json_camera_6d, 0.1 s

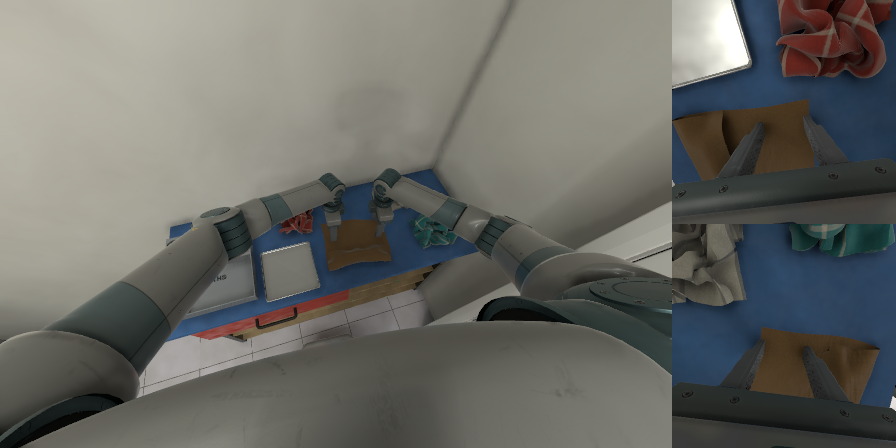R 162 9 955, 1 53 85, 13 84 -52, 63. L -17 25 945, 0 53 85, -18 -84 52, 64. Base. Head -12 58. Camera 1611, 0 -53 -85
{"right": {"position": [0.162, 0.009, 0.955], "rotation": [0.992, -0.110, 0.061, 0.126, 0.843, -0.523], "gripper": 0.063}, "left": {"position": [-0.017, 0.025, 0.945], "rotation": [-0.984, 0.154, -0.094, -0.180, -0.836, 0.519], "gripper": 0.064}, "base": [0.000, 0.000, 0.000], "head": [-0.210, 1.014]}

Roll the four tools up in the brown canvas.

{"right": {"position": [0.162, 0.012, 0.959], "rotation": [0.992, -0.111, 0.062, 0.127, 0.842, -0.525], "gripper": 0.063}, "left": {"position": [-0.017, 0.028, 0.948], "rotation": [-0.984, 0.153, -0.094, -0.180, -0.835, 0.520], "gripper": 0.064}, "base": [0.000, 0.000, 0.000], "head": [-0.210, 1.014]}
